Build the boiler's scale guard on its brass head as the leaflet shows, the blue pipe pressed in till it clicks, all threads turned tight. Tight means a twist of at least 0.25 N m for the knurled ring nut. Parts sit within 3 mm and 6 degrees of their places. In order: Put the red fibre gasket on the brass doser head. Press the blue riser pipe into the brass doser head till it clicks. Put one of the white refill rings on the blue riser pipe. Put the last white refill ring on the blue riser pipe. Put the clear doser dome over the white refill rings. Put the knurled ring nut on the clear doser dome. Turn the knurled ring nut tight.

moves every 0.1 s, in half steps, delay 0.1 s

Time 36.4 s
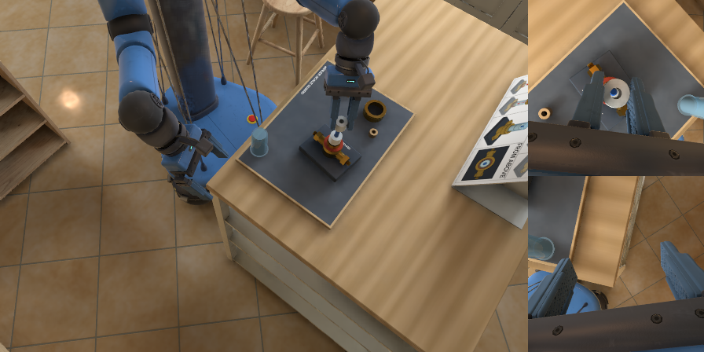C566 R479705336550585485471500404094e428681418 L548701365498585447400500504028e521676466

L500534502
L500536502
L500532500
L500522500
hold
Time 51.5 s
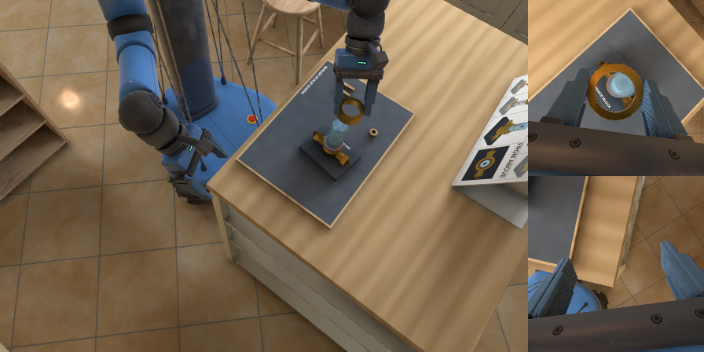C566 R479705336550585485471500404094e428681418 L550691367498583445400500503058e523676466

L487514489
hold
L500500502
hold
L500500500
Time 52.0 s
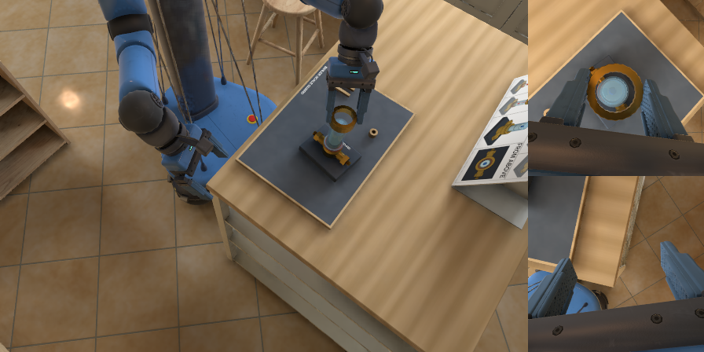C566 R479705337550585485471500404094e428681418 L548693365497583444400500504058e522676466

L500508498
L498518499
L498526500
L500532502
L500542502
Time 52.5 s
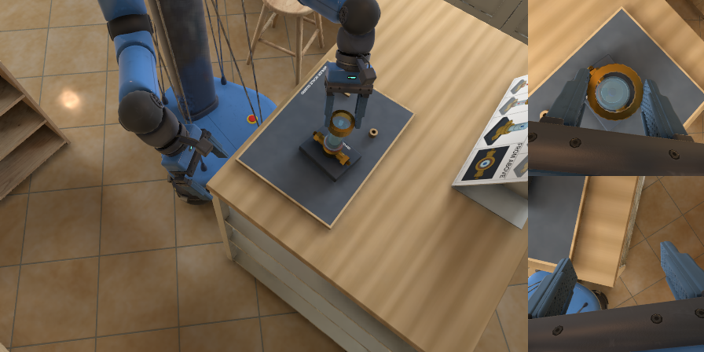C566 R479705336550585485471500404094e428681418 L548699365497583445400500504058e521676468

L500550500
L498556500
L498554500
L499558502
L500558502
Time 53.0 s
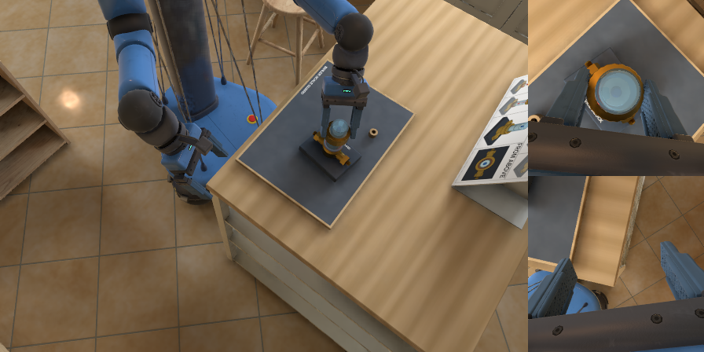C566 R478705337550585485471500404094e428681418 L548711364498582442400500504058e520677471

L499556504
L499556504506500500500
L499548504
hold
hold
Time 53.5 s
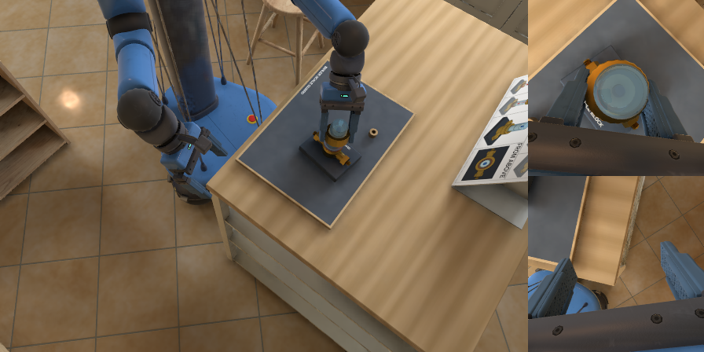C566 R478705337550585485471500404094e428681418 L548714365498581441400501504058e520678472

L500528502506500500500
L500520502504500501500
L500512502502500501500
L500504502500500502510
L500504502500500500508
hold
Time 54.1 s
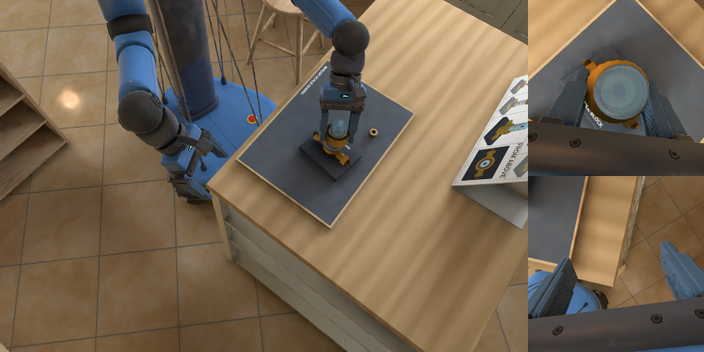C566 R479705336550585485471500404094e428681418 L548714365497581441400500504058e520678473

hold
L500504500
hold
L500498500
hold
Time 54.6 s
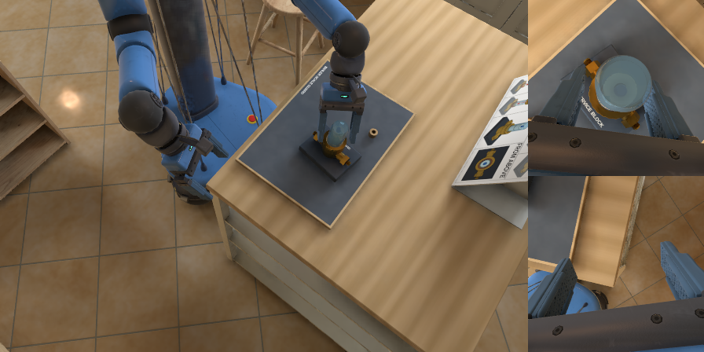C566 R479705336550585485471500404094e428681418 L548715365498581441400500504066e520678473

hold
hold
L500500500500500500507
hold
hold
hold
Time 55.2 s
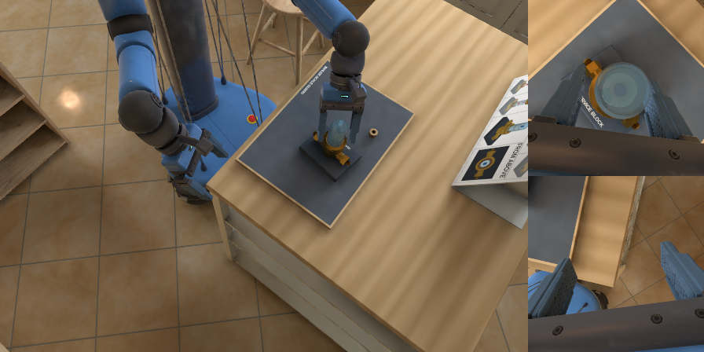C566 R479705336550585485471500404094e428681418 L548715365498581441400500504066e520678473

hold
hold
L500500500504500501500
L500502502513498501500
L500506502521498501500
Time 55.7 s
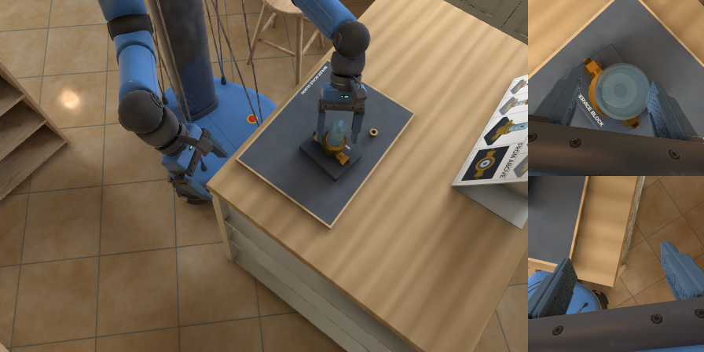C566 R479705337550585485471500404094e428681418 L548715365497583445400499504073e520677471

L500506502527498499500
L499508502531498499500
L499508502532498498500
L499508504535498499500
L500508506533496500500
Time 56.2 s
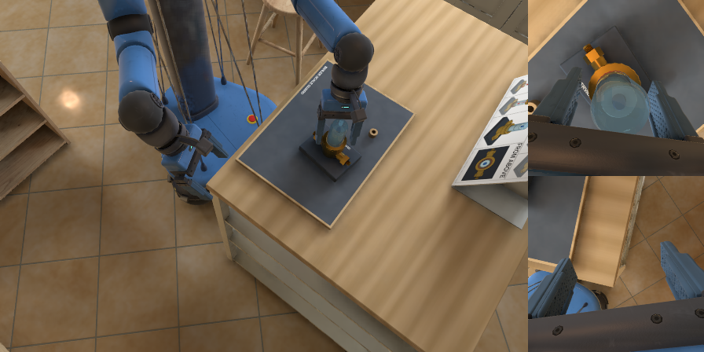C566 R479705336550585485471500404094e428681418 L548717366499596471400499502073e523672458

L499510504531498500500
L499510504531498500500
L501508504529498499500
L501506504522498499500
L499502502514498499500
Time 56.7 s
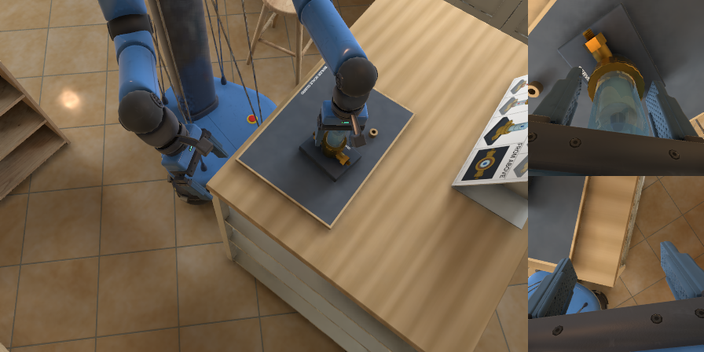C566 R479705336550585485471500404094e428681418 L548720367500600498400499499073e525664445

hold
hold
hold
hold
L500500500500500500481
hold
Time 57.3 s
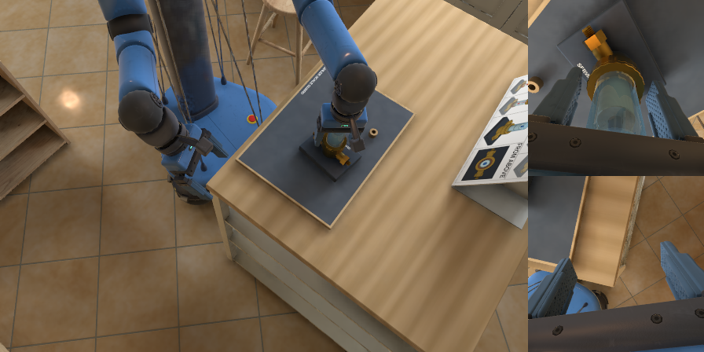C566 R479705336550585485471500404094e428681418 L548720367500600500400500499073e525663444

hold
hold
hold
hold
L500500500500508500500
L500500500500546500494
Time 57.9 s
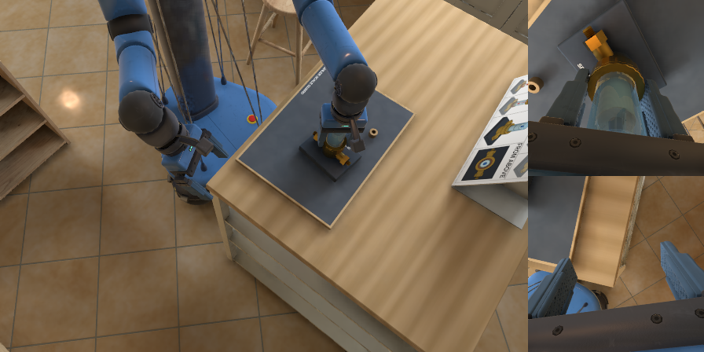C566 R479705336550585485471500404094e428681418 L548720367500600500400500499058e525663443

L500502500500588502500
L500502500500606502500
L500502500500608500500
L500502500499608502500
L500502500500608502500
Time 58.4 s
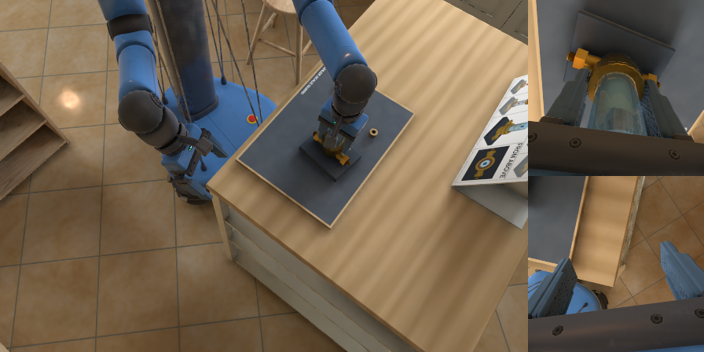C566 R479705336550585485471500404094e428681418 L548720367500600500434500575058e525663443

L500502500500610500500
L500502500500610500500
L500502500500608500500
L500502500500608500500
L500502500500608500500
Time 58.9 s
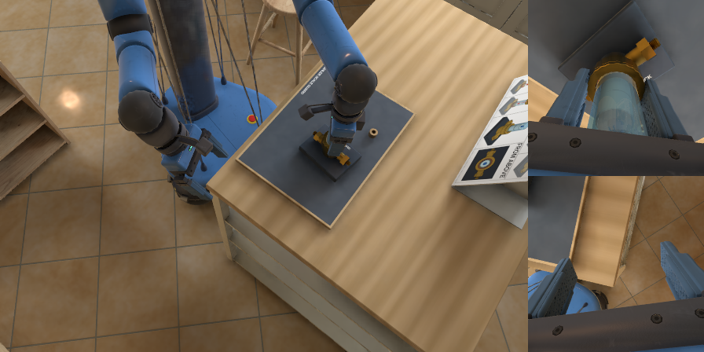C566 R479705336550585485471500404094e428681418 L548720367500600500530500595058e525663443

L500502500500610500500
L500502500500608500500
L500502500500608500500
L500502500500610500500
L500502500500610500500
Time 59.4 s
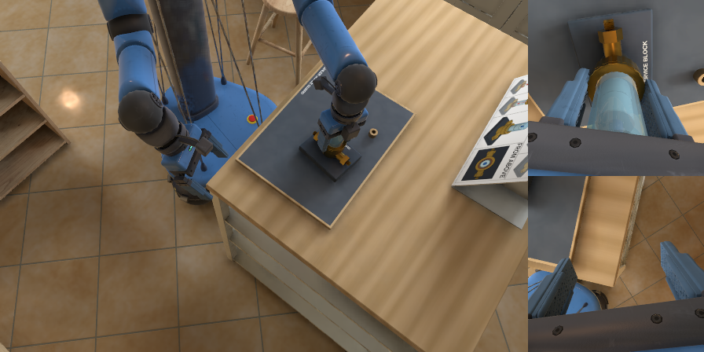C566 R479705336550585485471500404094e428681418 L548720367500600500597500523058e525663443

L500502500500608500500
L500502500500608500500
L500502500500608500500
L500502500500608500500
L500502500500610500500
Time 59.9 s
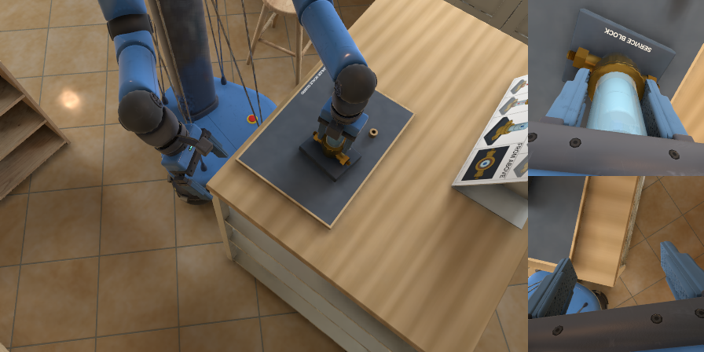C566 R479705336550585485471500404094e428681418 L548720367500600500569500428058e525663443

L500502500500610500500
L500502500500608500500
L500502500500608500500
L500502500500608500500
L500502500500610500500
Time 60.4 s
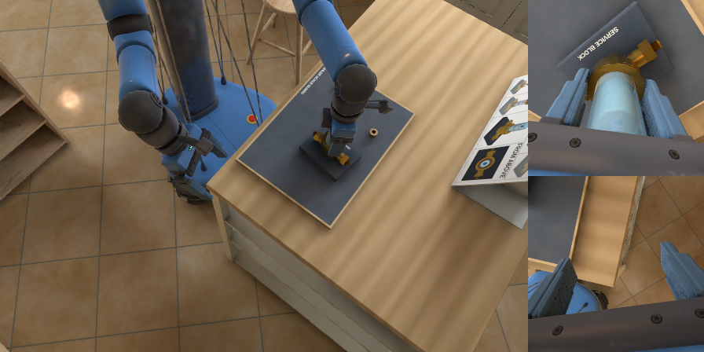C566 R479705336550585485471500404094e428681418 L548720367500600500474500404058e525663444

L500502500500610500500
L500502500500600500500
L500502500500562500500
L500502500500522500500
hold
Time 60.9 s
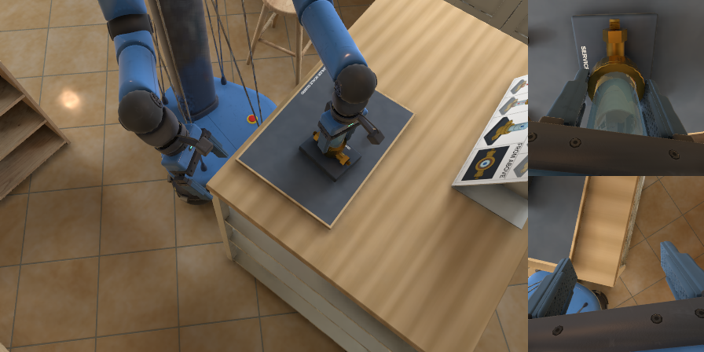C566 R479705336550585485471500404094e428681418 L548720367500600500413500451058e525663444

hold
L500502500500500500510
hold
hold
hold
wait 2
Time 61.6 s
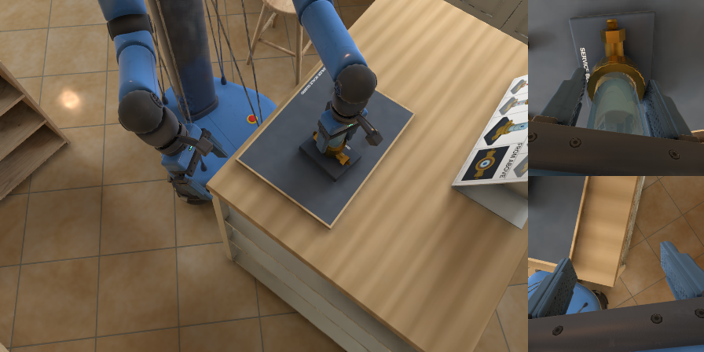C566 R479705336550585485471500404094e428681418 L548721367500600500412500452068e525663444

L500498500500492500500
L500498500500456500500
L500498500500418500500
L500498500500402500500
L500498500500398500500
